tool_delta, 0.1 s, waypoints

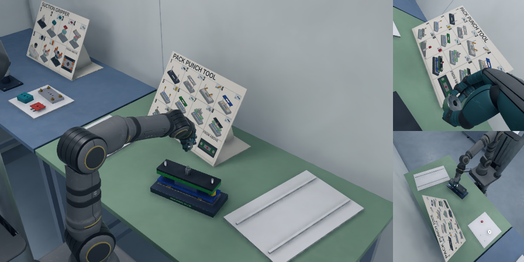R -33 843 1167, 6 98 16, 30 -17 94, 23, tips 13 21 104, 20 56 106, 5 56 105. Base. Camera 1013, 0 56 83, 100 1 0

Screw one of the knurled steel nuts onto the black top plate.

R443460502498498511486t501513496i499492498m500495498 B500500500
